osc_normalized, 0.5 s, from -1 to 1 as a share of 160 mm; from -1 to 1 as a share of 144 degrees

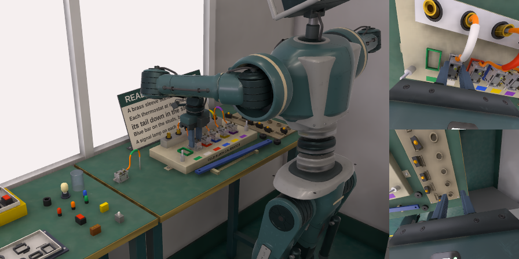R 370 -402 127, 0 -1 -100, 0 -100 1, 31. L 440 55 49, 0 0 -100, 1 -100 0, 24. Base. Camera -692 1211 849, 64 -65 -42, -71 -70 0

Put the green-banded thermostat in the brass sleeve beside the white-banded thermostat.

[0.000, 0.000, 0.000, 0.000, 0.000, 0.000, 0.44, 0.001, 0.000, -0.004, 0.000, 0.000, -0.003, 0.33, 0.000, 0.000, 0.000]
